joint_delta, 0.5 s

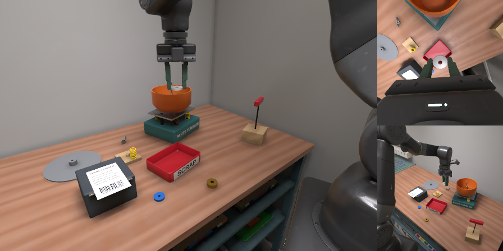R joints 10 35 78 0 67 36, 563 -153 253, 0 -1 -100, -71 -70 0, 36. Torso joints 503. Base. Camera 183 348 402, 50 -76 -42, -83 -56 0

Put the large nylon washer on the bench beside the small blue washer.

R410436699501367590490 B500500500
